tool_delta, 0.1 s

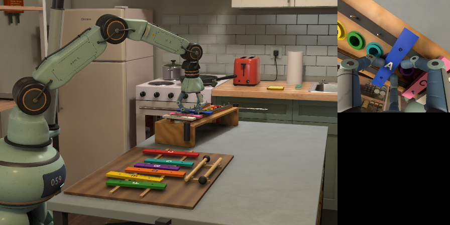R 102 379 2017, 5 99 9, -49 11 -87, 37, tips 0 -30 133, 21 13 131, -21 13 131. Base. Camera 483, 0 19 98, 100 1 0

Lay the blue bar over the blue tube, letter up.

R500500500500500500512t500498500i507503501m493504501 B500500500
